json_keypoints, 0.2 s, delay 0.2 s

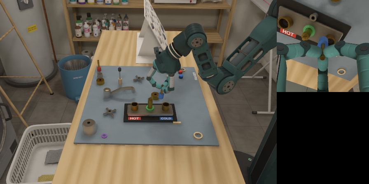R 485 237 125, 9 1 -100, -99 -12 -9, 5, tips 0 -11 135, 9 5 136, -9 5 136. Base. Camera 390 1001 680, 19 -78 -60, -97 -25 1
{"arm": {"points": [474.1, 235.5, 244.1, 497.5, 238.6, 125.8, 473.2, 235.8, 123.5], "thumb": [0.0, -10.9, 135.5], "index": [8.7, 5.0, 136.2], "middle": [-9.3, 5.4, 135.9]}, "base": [0.0, 0.0, 0.000]}

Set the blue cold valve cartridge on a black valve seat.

{"arm": {"points": [456.0, 243.0, 231.5, 475.7, 246.2, 112.8, 456.0, 243.2, 111.1], "thumb": [0.0, -7.4, 133.2], "index": [3.1, 1.3, 131.9], "middle": [-3.5, 1.8, 131.5]}}
